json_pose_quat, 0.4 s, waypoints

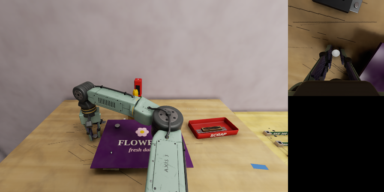R 746 241 20, 0 1 -100, 26 -97 -1, 23. Base. Camera 247 -1 514, 88 -1 -48, -1 -100 0
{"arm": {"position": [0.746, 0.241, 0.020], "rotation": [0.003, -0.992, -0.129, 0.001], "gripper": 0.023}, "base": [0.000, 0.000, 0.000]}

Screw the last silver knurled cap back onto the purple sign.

{"arm": {"position": [0.739, 0.236, 0.105], "rotation": [0.001, -0.981, -0.196, 0.000], "gripper": 0.012}}
